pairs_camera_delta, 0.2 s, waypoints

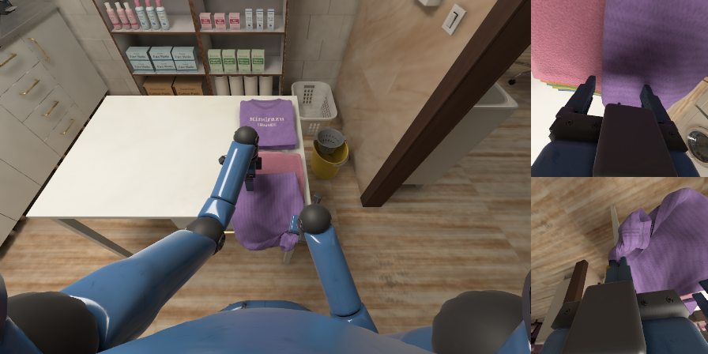R 121 184 755, 0 36 93, -98 -19 7, 4. L -60 6 880, 0 57 82, 0 82 -57, 82. Base. Head 0 55. Camera 1582, 0 -57 -82

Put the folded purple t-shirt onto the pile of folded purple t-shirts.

R: position x=+0 y=+0 z=+0 grip=+1 | L: position x=-1 y=+6 z=+8 rotation rx=+0.5 ry=+0.4 rz=+0.3 grip=+3 | base forward=+1 left=+0 turn_left=+0.0
